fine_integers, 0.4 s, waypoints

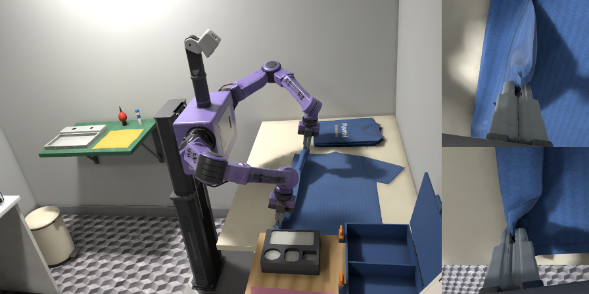R 364 -276 62, -22 0 -97, 97 0 -22, 4. L 440 198 132, -19 0 -98, 98 -1 -19, 5. Base. Camera 629 -1516 1068, -30 84 -45, 95 25 -17
36377,-27568,6242,-21059,-20961,2362,415,43997,19766,13167,-21311,-21104,1976,520,0,0,0

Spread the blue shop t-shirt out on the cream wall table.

37694,-27545,6370,-22203,-19617,2891,580,45809,19900,12092,-20903,-20950,2593,646,20,0,0
